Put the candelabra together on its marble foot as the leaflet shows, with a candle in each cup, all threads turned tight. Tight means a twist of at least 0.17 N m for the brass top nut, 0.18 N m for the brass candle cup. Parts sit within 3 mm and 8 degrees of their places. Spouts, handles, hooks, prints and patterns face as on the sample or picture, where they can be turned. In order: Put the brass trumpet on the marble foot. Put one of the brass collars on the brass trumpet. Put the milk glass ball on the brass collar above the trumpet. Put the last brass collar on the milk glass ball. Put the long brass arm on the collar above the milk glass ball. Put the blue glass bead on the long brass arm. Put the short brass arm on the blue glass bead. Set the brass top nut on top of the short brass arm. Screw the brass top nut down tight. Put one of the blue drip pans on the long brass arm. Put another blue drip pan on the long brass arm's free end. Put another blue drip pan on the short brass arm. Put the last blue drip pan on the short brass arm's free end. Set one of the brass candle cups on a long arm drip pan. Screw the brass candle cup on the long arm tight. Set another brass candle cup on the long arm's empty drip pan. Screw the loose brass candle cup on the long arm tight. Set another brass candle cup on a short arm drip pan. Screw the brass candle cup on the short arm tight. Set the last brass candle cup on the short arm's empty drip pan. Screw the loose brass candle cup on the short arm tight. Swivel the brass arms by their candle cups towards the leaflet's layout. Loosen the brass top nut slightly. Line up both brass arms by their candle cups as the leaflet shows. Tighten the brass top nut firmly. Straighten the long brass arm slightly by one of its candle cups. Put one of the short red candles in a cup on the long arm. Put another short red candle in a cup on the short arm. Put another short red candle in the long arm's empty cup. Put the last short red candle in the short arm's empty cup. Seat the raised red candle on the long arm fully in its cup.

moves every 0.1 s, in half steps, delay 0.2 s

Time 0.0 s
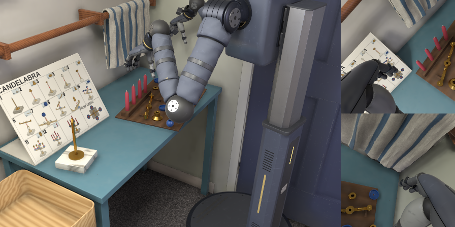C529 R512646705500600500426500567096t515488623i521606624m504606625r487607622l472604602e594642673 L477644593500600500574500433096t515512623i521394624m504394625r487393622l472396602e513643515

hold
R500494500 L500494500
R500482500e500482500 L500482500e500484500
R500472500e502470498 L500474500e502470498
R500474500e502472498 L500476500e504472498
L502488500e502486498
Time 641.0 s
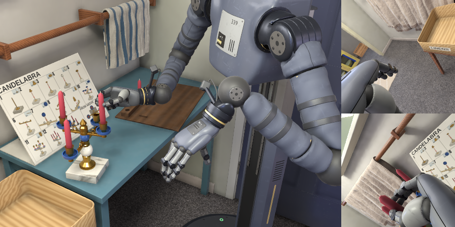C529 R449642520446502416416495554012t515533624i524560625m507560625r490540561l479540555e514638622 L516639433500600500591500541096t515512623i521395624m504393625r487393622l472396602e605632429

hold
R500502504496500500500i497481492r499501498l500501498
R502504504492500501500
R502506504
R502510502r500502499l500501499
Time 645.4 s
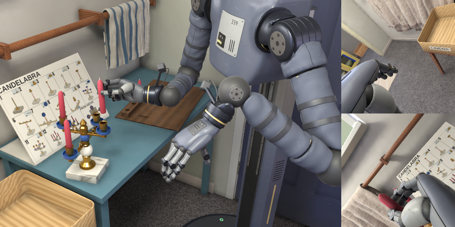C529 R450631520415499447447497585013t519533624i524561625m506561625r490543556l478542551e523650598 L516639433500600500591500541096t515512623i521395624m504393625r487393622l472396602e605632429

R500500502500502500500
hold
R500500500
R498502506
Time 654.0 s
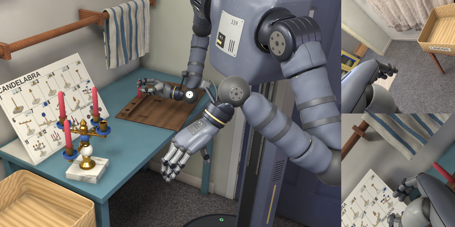C529 R474675622407499464464495593034t515523624i524572626m507572625r490540566l479539560e539613652 L516639433500600500591500541096t515512623i521395624m504393625r487393622l472396602e605633429

R525542620498498496500e500508494
R519540616496498496500
R510538601496498496500
R500532580498500496500
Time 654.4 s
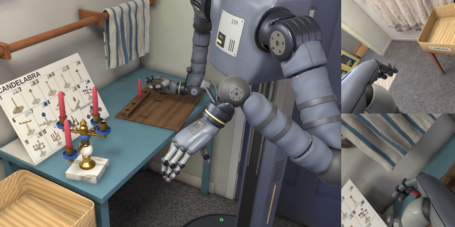C529 R480684649408501460460497592034t515523624i524572626m507572625r490540566l479539560e540611652 L516639433500600500591500541096t515512623i521395624m504393625r487393622l472396602e605632429

R486520545
R479512516
R486506505
hold
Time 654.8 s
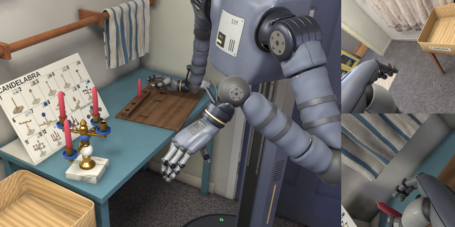C529 R480691667409503459459500591034t515523624i524572626m507572625r490540566l479539560e540617648 L516639434500600500591500541096t515512623i521395624m504393625r487393622l472396602e605632429

R500500498
hold
R498500500
R490500495500498500500
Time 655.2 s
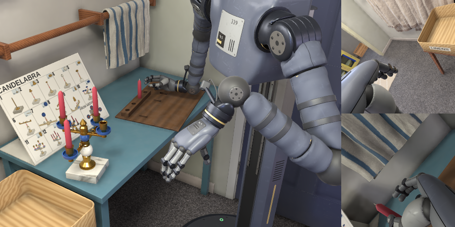C529 R478692667409503459459500591034t515523624i524572626m507572625r490540566l479539560e539618648 L516639433500600500591500541096t515512623i521395624m504393625r487393622l472396602e605632429

R481500490
R473500488
R469500486
R469498486
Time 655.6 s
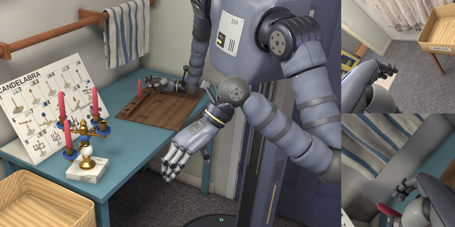C529 R476692666409503459459500591034t515523624i524572626m507572625r490540566l479539560e538618648 L516639433500600500591500541096t515512623i521395624m504393625r487393622l472396602e605632429

R473498488500500498500
R481500490
R488500495
R494500498
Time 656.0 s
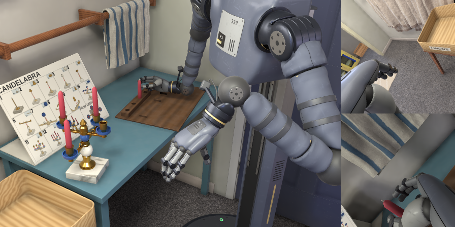C529 R470692663409504459459500591034t515523624i524572626m507572625r490540566l479539560e536618648 L516639433500600500591500541096t515512623i521395624m504393625r487393622l472396602e605632429

hold
hold
R502500500500498500500t500504500i500495500m500496500
Rm500495500
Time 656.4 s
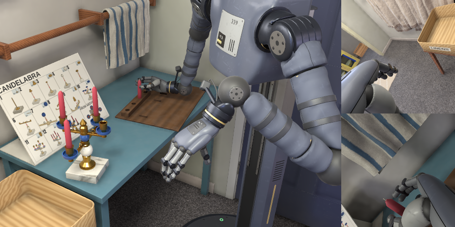C529 R468692663409504459459500591034t515523624i524572626m507572625r490540566l479539560e535617648 L516639433500600500591500541096t515512623i521395624m504393625r487393622l472396602e605632429

R502500500t500504500i500494500m500495500
R502500500500502500500t500504500i500494500m500495500
Ri500494500m500495500
R502500500500502500500t500503500i500494500m500495500
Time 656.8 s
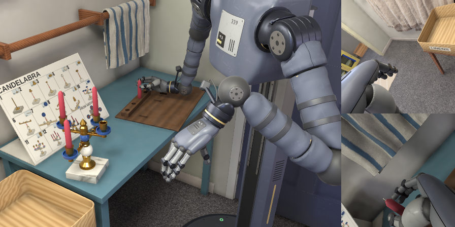C529 R468692663409504458458500591024t515527624i524566626m507566625r490540566l479539560e535618648 L516639433500600500591500541096t515512623i521395624m504393625r487393622l472396602e605632429

Rt500503500i500494500m500495500
Rt500504500i500494500m500495500
R500500500500498500500t500499500i499499500m500495500
R500500500500496500500t500503499i499497499m500499499
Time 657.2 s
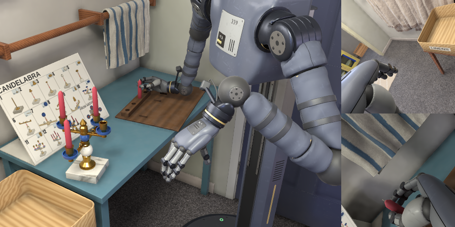C529 R469692663409504459459500591016t515529624i524560626m507561625r490540566l479539560e536617648 L516639433500600500591500541096t515512623i521395624m504393625r487393622l472396602e605632429

Rt501508498i499496498m499498498r500500499l500500498
R500500500500502500500t501513497i499495498m499497498r500500497
Rt501511497l501500497
R500500500500502500500i499494498m500496498r500500497
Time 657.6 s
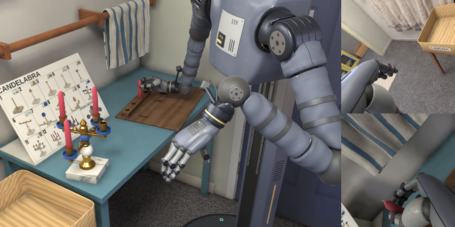C529 R469692663409504458458500591014t515529624i524557626m506559625r490540566l479539559e536618648 L516639433500600500591500541096t515512623i521395624m504393625r487393622l472396602e605632429

Rm500495498r500500497l501500497
R500498500
R500490500r500500497l500500498
R500476502r500500497l500500498e491474517
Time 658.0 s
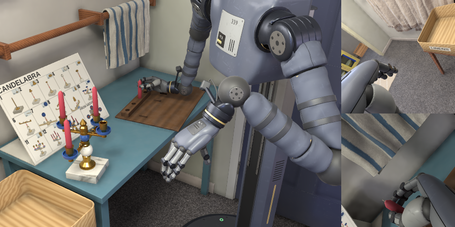C529 R468692663409504459459500591013t515530624i524558626m506559625r491540562l480539556e536618648 L516639433500600500591500541096t515512623i521395624m504393625r487393622l472396602e605632429

R500462502500498500500e486460527
R500452496r499501498l500501498
R498442480
R493434459
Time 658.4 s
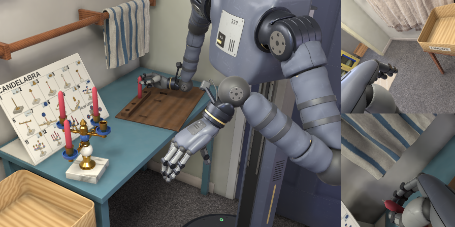C529 R469686663409504459459500591013t515530624i524557625m506559625r491540558l479539553e534612652 L516639433500600500591500541096t515512623i521395624m504393625r487393622l472396602e605632429

R490432427r500501499l500501499
R486436399
R485442382e469472506
R483448378r500502499l500501499e476488500
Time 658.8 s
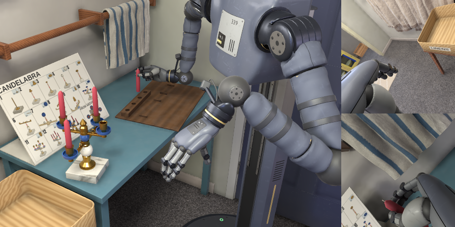C529 R467671651409504459459500591013t515530624i524557625m506559625r490541557l478541552e529598658 L516639434500600500591500541096t515512623i521395624m504393625r487393622l472396602e605632429

R484454376e490506497
R484456374e503524492
R484458374e513538489
R484460374e518554481
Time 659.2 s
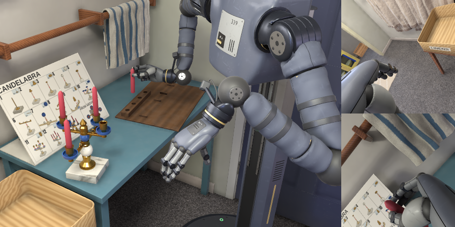C529 R463660624409504459459500591013t515530624i524557625m506559625r490543556l478542551e524594659 L516639433500600500591500541096t515512623i521395624m504393625r487393622l472396602e605632429

R484462372e518570471
R484464372e519582461
R482464372e516592447
R482462370e511598433
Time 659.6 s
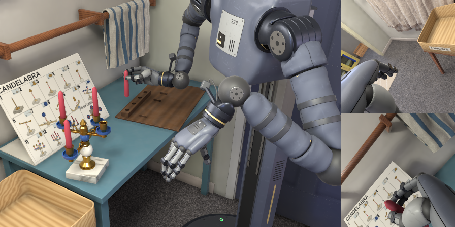C529 R460651596409504459459500591013t515530624i524557625m506559625r490543556l478542551e528605655 L516639433500600500591500541096t515512623i521395624m504393625r487393622l472396602e605632429

R484462370e504600418
R484464370e498598404
R482464370e490592391
R482466370e483582380
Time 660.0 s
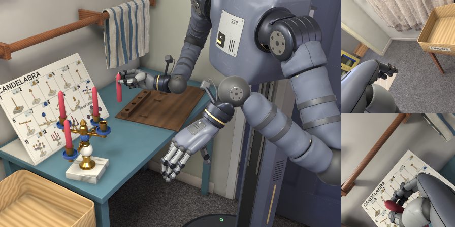C529 R456643568409504459459500591013t515530624i524557625m506559625r490543556l478542551e531627641 L516639433500600500591500541096t515512623i521395624m504393625r487393622l472396602e605632429

R484468370e478568372
R484470372e474554370
R485476384e475536380
R488484403t500510497e480522400
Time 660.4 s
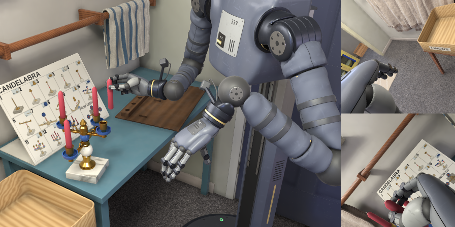C529 R452636540409504459459500591013t515530624i524557625m506559625r490543556l478542551e527645614 L516639433500600500591500541096t515512623i521395624m504393625r487393622l472396602e605632429

R493496433
R497506462
R497506484
hold
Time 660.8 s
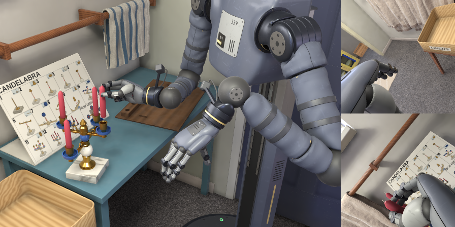C529 R450633521409504459459500591013t514530624i524557625m506559625r490543556l478542551e523651592 L516639433500600500591500541096t515512623i521395624m504393625r487393622l472396602e605632429

hold
hold
R500504502496500498500
R500508504492500497500
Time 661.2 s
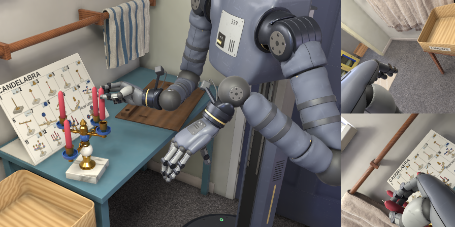C529 R449634520409504458458500591013t514530624i524557625m506559625r490543556l478542551e523651590 L516639433500600500591500541096t515512623i521395624m504393625r487393622l472396602e605632429

R500514502494500498500
R500518502496500498500
R500518502
R500516500
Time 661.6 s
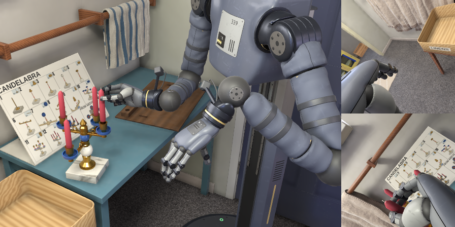C529 R449636520409504458458504591013t514530624i524557625m506559625r490543556l478542551e524651590 L516639433500600500591500541096t515512623i521395624m504393625r487393622l472396602e605632429

hold
R500504500500500498500
hold
hold
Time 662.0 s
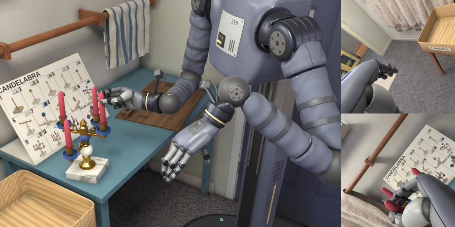C529 R449638520409503458459505591013t515530624i524557625m506559625r490543556l478542551e524651591 L516639433500600500591500541096t515512623i521395624m504393625r487393622l472396602e605632429

Rt501518495i498491497m500492497r500500501l501500501
R500506500t503528490i497487495m499488494
R500510500t503530488i497485494m499486493
R500514500t503530488i497484494m499485493r499500499
R500520500
R500522500l500500499
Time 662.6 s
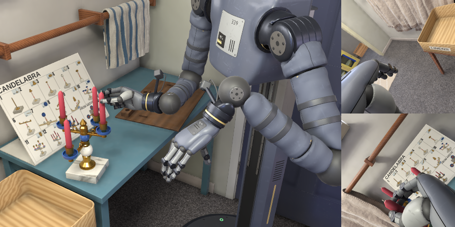C529 R449639520409503458459506591011t515532624i524557625m506559625r490543557l479542552e525651591 L516639433500600500591500541096t515512623i521395624m504393625r487393622l472396602e605632429

R500522500t500530487i495484493
Rt501530488
hold
R498518500
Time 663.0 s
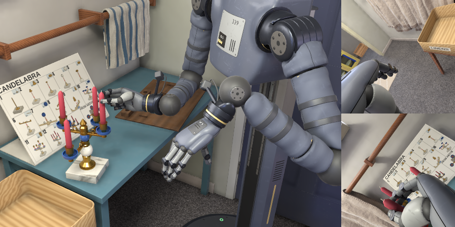C529 R450639520409502458459506591011t518532624i526557626m508559625r490543556l478542551e525651591 L516639433500600500591500541096t515512623i521395624m504393625r487393622l472396602e605632429

Rt501532485i494482492m497484491
R498520500t502533485i494481492m497483491
R498524498t502534484i495480491m497482491
R498526498t502533484
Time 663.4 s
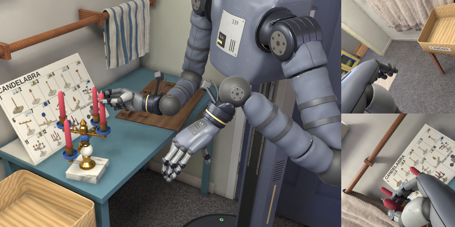C529 R449640520409502458459506591011t518532624i526558626m508559626r490543556l478542551e525651591 L516639433500600500591500541096t515512623i521395624m504393625r487393622l472396602e605632429

R498524498
hold
hold
hold
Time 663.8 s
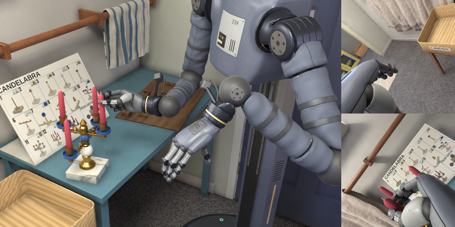C529 R449641520409502459459505591011t518533624i524558626m506560626r490543556l478542551e525651591 L516639434500600500591500541096t515512623i521395624m504393625r487393622l472396602e605632429

R500524496
R502528496
R502530496
R500530496
R500526496e498498502
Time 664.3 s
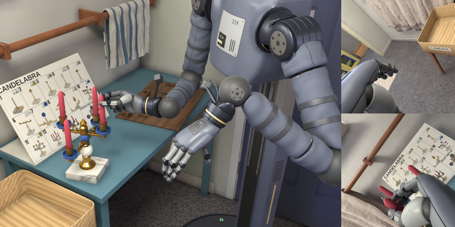C529 R449642520409502459459505591011t518533624i524558626m506560626r490543556l478542551e525651591 L516639434500600500591500541096t515512623i521395624m504393625r487393622l472396602e605632429

hold
hold
hold
R500522496
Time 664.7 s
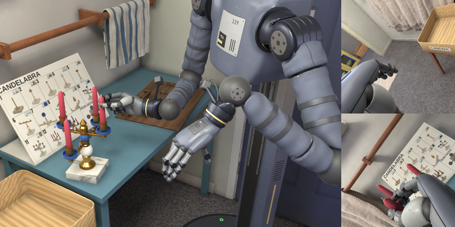C529 R449643520409502459459505591011t518533624i524558626m506560626r490543556l478542551e524651591 L516638434500600500591500541096t515512623i521395624m504393625r487393622l472396602e605632429

R501524492
hold
hold
hold
R500516498t500517494i498489496m500490496
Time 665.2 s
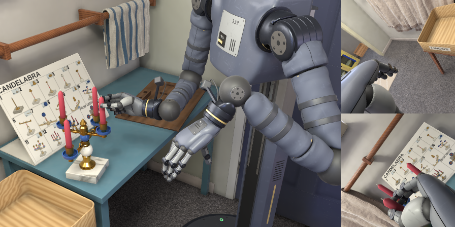C529 R449643519409502459459505591011t518533624i524558626m506560626r490543556l478542551e524651590 L516638434500600500591500541096t515512623i521395624m504393625r487393622l472396602e605632429

R500510500t499500500i500499500m500499500
R500506500t500499500i500501500m500501500
R500500498t500498500i499503500m499503500
Rt499497499i499504499m499503499
Rt499493500i500510499m500507499r500499502l500499501
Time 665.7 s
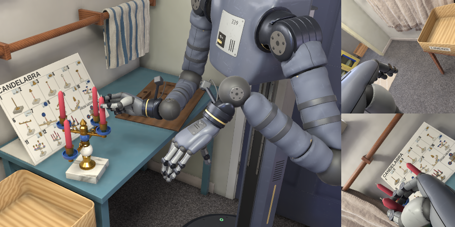C529 R449644519409504458459505591015t519531624i525560627m506562627r490543556l478542551e525651590 L516639433500600500591500541096t515512623i521395624m504393625r487393622l472396602e605632429

Rt498491500i500512499m500510499r501497503l501497503
R502498502t497493501i500508500m501508500r500498506l500499504
R513496507i499503500m501504500r500499504l500499503
R527492514r500500503l500499505
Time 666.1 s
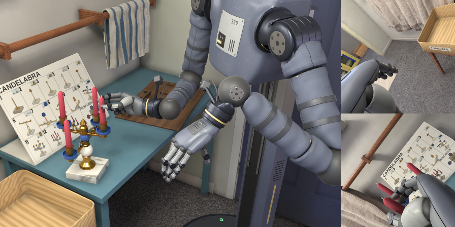C529 R449643519409504458459506591029t518525624i524569625m506569626r490541558l478541552e525651590 L516639433500600500591500541096t515512623i521395624m504393625r487393622l472396602e605632429

R541486519r500500502
R548482526500496502500m500499500r500500502l501500504
R536482529504486502500r500500502l501500502e505490561
R516482529508474503500r500500502e483478585
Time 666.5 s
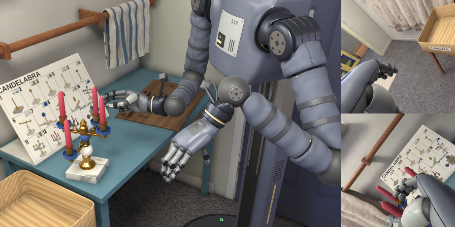C529 R455641522409505458458506591037t516521625i524573625m507573626r490540562l478539558e528651593 L516639433500600500591500541096t515512623i521395624m504393625r487393622l472396602e605632429

R497482534510458505500r500500502
R487480539511446507500
R483476543513440509500
R485474541513438511500
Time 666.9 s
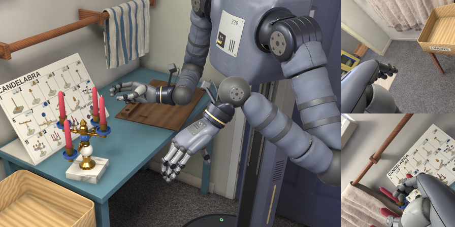C529 R460637528419505441441500581036t515521625i523572625m507572626r490540565l479539560e526646612 L516639433500600500591500541096t515512623i521395624m504393625r487393622l472396602e605632429

R483474541513438515500
R481474541511436517500 L498502500
R481472539509436517500 L492510505500506500500
R481474537507438517500 L483518515500512502500
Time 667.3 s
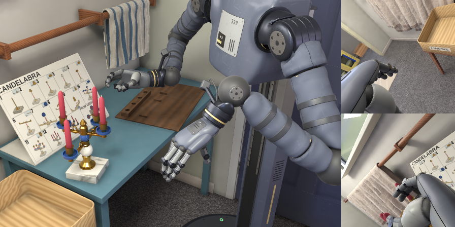C529 R458632536454507412412487545036t515521625i523572625m507572626r490540566l479539560e511619643 L516639434500600500591500541096t515512623i521395624m504393625r487393622l472396602e605632429

R481476535505440516500 L470532526498520502500
R481478533503444514500 L459542533496526502500
R484480529505444514500 L449554542496534504500
R484480527505444514500 L438564551498540506500
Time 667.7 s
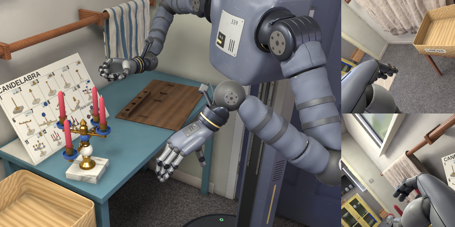C529 R455626543499509400404473499036t515521625i523572625m507572626r490540566l479539560e501589653 L512643437500600499595501532096t515512623i521395624m504393625r487393622l472396602e604633430

R482482525509446513500 L431572557497544508500
R480486519517448513500 L427576560497548508500
R481488513525452516500 L425578562497550508500
R479494506531458518500 L423578562497550510500
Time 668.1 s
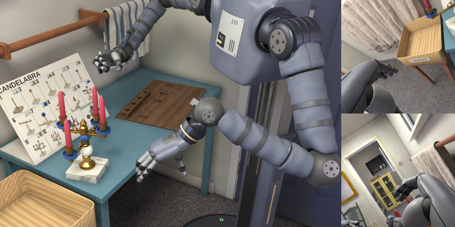C529 R453622550537516409416464459036t515521625i523572625m507572626r490540566l479539560e498583653 L499657447496600497600504504096t515512623i521395624m504393625r487393622l472396602e598637432

R480500500534464523500 L425578560499550510500
R482504497540472527500 L425578560499550510500
R483504493542476531500 L425576562499546508500
R481506490539476535500 L427574566501542508500e415510529
